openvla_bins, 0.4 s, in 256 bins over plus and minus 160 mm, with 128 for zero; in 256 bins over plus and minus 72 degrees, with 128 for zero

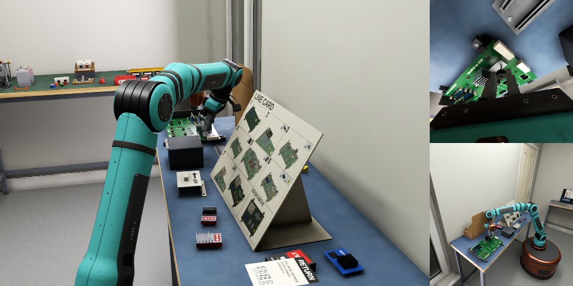R -30 -62 1608, -35 81 47, -38 33 -86, 20. Base. Camera 1422, -2 -94 -35

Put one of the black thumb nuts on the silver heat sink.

129 132 127 128 128 129 0 128 128 128
